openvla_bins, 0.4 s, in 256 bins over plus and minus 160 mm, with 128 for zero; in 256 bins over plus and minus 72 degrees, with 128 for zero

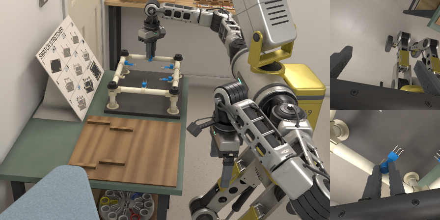R -62 -242 1877, -5 85 53, -71 35 -62, 14. L 139 145 1095, -5 85 53, -11 -53 84, 110. Base. Camera 920, 5 -85 -53

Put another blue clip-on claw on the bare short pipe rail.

128 128 128 128 128 128 67 128 128 128 128 128 128 255 128 128 128
